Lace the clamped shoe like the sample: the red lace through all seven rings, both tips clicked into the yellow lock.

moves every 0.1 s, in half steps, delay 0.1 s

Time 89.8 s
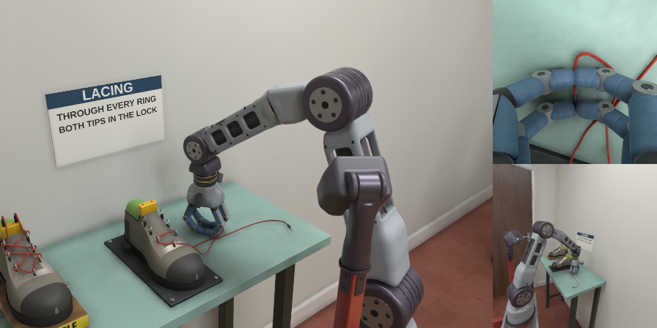C524 R478673523501600505594501465000t518492630i518505630m482509629r482492630e545566473

Rt500484502i500518500m500515501r500485501
Rt500490502i500514502m500512502
Rt500497500i500506501m500505501r500495501
Rt500500499r500499500
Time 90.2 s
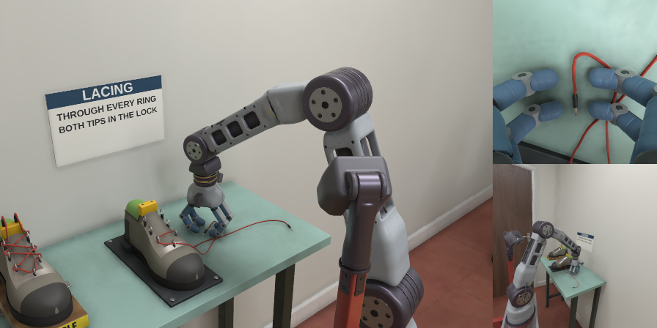C524 R478673523501600505594501465028t518478631i518522631m482522630r482478631e545566473

hold
hold
hold
hold
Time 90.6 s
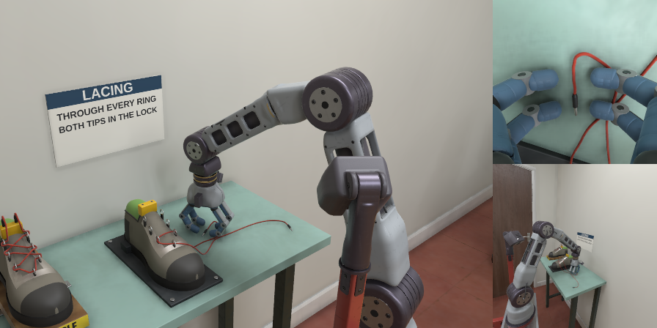C524 R478673523501600505594501465029t518478631i518522631m482523631r482478631e545566473

R499498498
R499488498
R500478500498496501500
R501466502492482503500
